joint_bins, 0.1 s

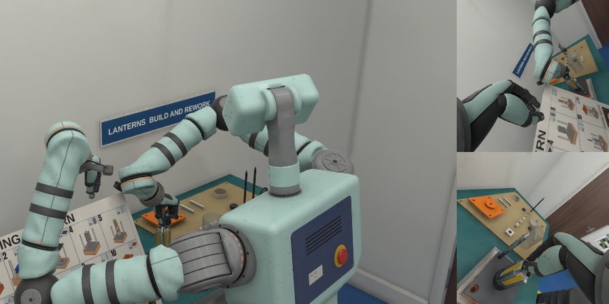R joints 120 24 -104 90 -114 129 -47, 439 -49 131, 1 -6 -100, -13 -99 5, 0, tips 13 33 104, 14 44 106, 5 37 54. L joints 61 52 8 123 139 -132 59, 426 200 324, 10 -14 -99, -58 80 -17, 9, tips 13 -29 105, 18 -50 105, 4 -50 106. Torso joints 201. Base. Camera -573 1013 957, 57 -73 -39, -78 -63 5

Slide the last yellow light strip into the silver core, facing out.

129 128 128 128 128 129 127 1 128 127 128 128 128 128 128 128 128 128 128 128 128 128 128 128 26 128 128 128 128 128 128 128 128 128 128 128 128 128
